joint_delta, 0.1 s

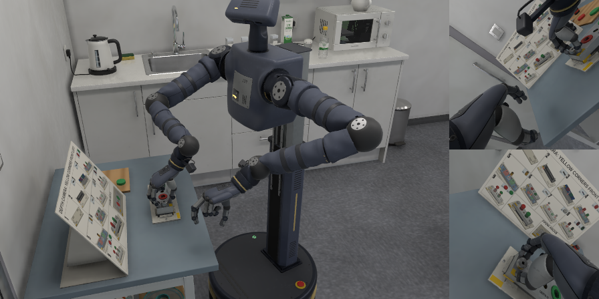R joints 68 1 -96 90 32 -92 103, 495 88 64, 0 0 -100, 98 -19 0, 27, tips 14 25 124, 24 68 125, 6 68 125, -10 41 61, -22 39 55. L joints 21 91 -56 133 1 -34 69, 439 329 122, 34 9 -94, -89 36 -29, 66, tips 15 -6 125, 24 -87 125, 7 -87 125, -10 -40 66, -21 -39 59. Torso joints 744. Base. Camera 873 1213 897, -43 -77 -48, -87 50 -2

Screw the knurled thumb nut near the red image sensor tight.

R526577478561506682306501t499500500i500500500m500500500r500500504l500500502 L500500500500500499499501t500500500i500501500m500500500r500500500l500500500 B500500500
